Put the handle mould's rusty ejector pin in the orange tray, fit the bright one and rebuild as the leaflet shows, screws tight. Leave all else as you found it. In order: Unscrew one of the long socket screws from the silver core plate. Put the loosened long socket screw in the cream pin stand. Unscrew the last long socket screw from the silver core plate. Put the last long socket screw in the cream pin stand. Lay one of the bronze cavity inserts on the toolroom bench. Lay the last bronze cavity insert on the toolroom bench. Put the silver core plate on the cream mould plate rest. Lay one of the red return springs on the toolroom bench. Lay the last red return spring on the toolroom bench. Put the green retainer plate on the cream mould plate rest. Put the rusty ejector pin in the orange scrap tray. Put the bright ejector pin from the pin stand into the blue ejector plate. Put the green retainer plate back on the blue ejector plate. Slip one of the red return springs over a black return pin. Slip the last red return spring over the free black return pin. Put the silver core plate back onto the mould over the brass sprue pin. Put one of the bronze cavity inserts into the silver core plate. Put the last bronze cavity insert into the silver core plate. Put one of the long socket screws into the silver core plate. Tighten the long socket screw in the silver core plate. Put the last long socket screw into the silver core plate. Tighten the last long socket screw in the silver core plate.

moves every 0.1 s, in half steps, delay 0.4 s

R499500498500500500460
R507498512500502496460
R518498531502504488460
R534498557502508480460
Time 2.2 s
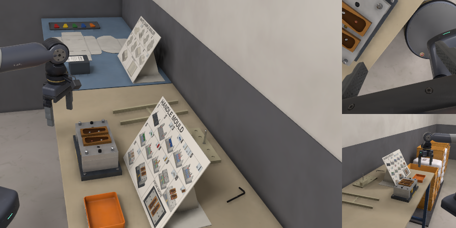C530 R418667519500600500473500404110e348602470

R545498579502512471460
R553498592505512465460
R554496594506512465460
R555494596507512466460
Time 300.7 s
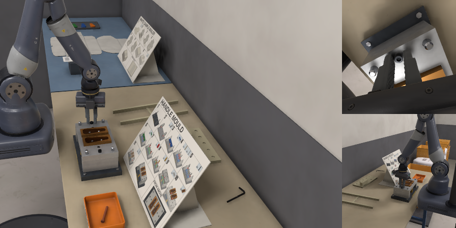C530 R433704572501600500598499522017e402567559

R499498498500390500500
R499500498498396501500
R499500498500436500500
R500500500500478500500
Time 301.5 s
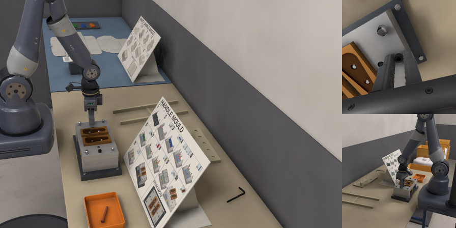C530 R433704572501600500482500598017e402567559

R501500497502608499500
R500500500500608500500
R500500500500610500500
R500500500502610499500
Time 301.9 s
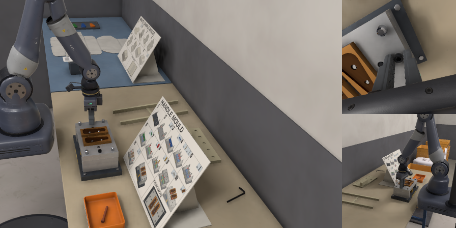C530 R433704572501600499495501600014e402567559

R500500500502610499500
R500500500502610499500
R500500500500610500500
R502500499500610500500
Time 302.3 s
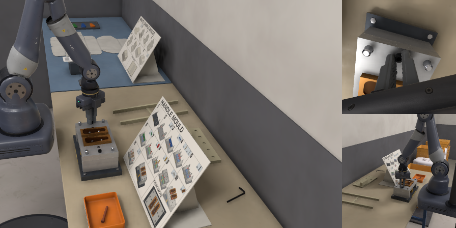C530 R433704572501600500577500563012e402567559

R502500499502610499500
R502500499502610499500
R502498499502610499500
R502498499500610500500
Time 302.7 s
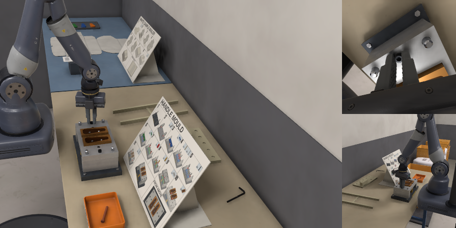C530 R433704572500600499599500485012e402567559

R502498499500610500500
R502498499501610497500
R502498499501610497500
R500498500502612499500
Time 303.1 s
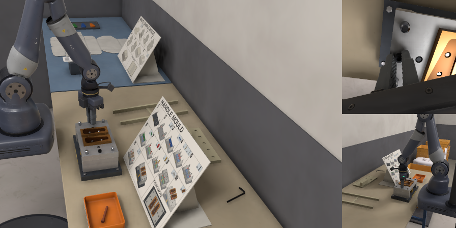C530 R433704572500600500563500423012e402567559

R500498500500612500500
R500498500500610500500
R500500500502612499500
R500500500502612499500
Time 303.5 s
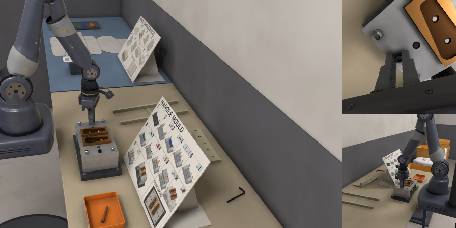C530 R434704572501600500486500401012e402567559

R500500500502612499500
R500500500502612499500
R502500499500612500500
R502500499500612500500
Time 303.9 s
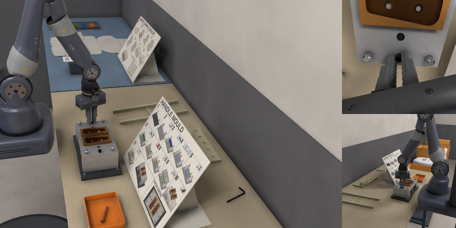C530 R433704572500600499417500444011e402567559

R502500499499610498500
R502500499499604498500
R500500500502566499500
R499500498502524499500
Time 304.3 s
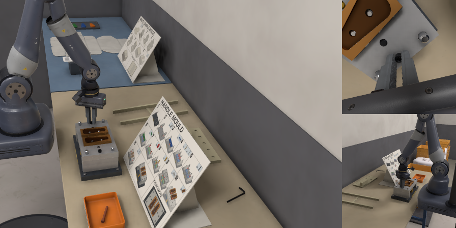C530 R433704572500600500403500525011e402567559

R499500498500504500500
hold
R499500498500500500515
R499500498500500500512
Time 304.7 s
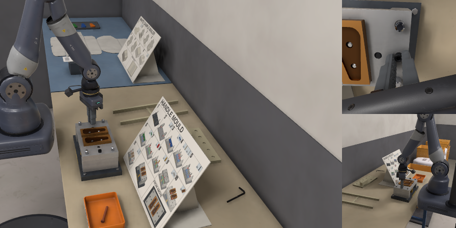C530 R434704572501600500441500581012e402567559

hold
hold
R500496500
R499480498
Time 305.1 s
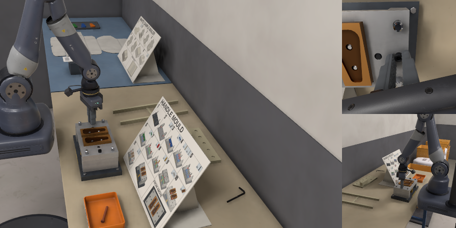C530 R433704572501600500443500582017e402567559

R499458498
R499432498
R499414498500500500540
R497408499500500500540
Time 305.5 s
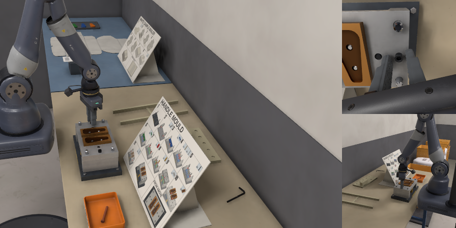C530 R433703572501600500443500582024e400566558

R497412499500500500540
R499432498498500501540
R499454498498500501539
R499478498
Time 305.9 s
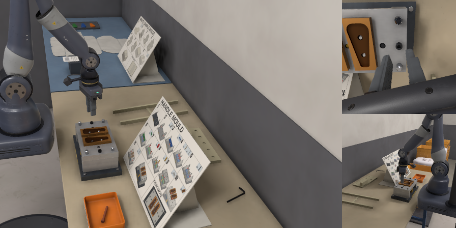C530 R434690572501600500443500582028e387562552

hold
hold
hold
hold
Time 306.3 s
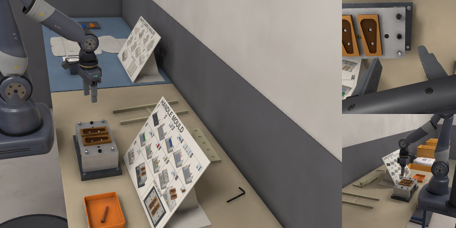C530 R433675572501600500443501582064e373561547

hold
hold
hold
hold
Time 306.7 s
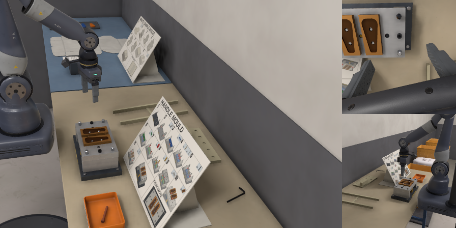C530 R433674572501600499443501582085e372561546

hold
hold
hold
hold
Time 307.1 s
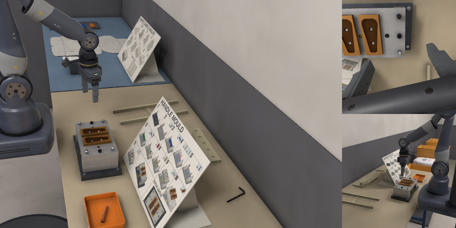C530 R433674572501600499443501582085e372561546

hold
hold
hold
hold
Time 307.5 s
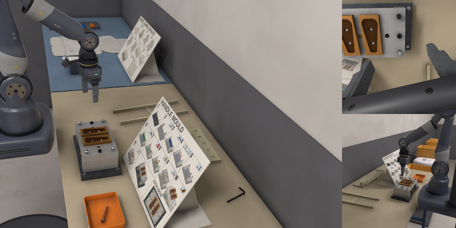C530 R433674572501600499443501582085e372561546

done
